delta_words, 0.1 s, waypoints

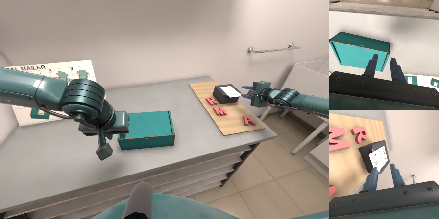R 420 371 569, -17 42 89, -7 -91 41, 32. L -158 340 259, -4 94 33, -99 -1 -10, 32. Base. Head -9 41. Camera 1359, 0 66 75, 100 0 0

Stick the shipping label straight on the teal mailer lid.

R left 1 down 16 away 8 tipaway 3 ccw 1 L right 0 tipaway 0 B500500499 E501500
